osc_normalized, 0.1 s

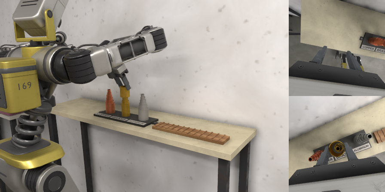R 449 -35 156, 44 -8 -89, -19 -98 0, 46. L 390 305 193, 17 0 -98, -3 -100 0, 63. Base. Camera -481 -879 393, 77 60 -22, 61 -79 -4

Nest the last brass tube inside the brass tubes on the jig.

[0.001, 0.003, -0.018, 0.000, 0.000, 0.000, 0.34, 0.000, 0.001, -0.003, 0.000, 0.000, 0.000, -0.14, 0.000, 0.000, 0.000]
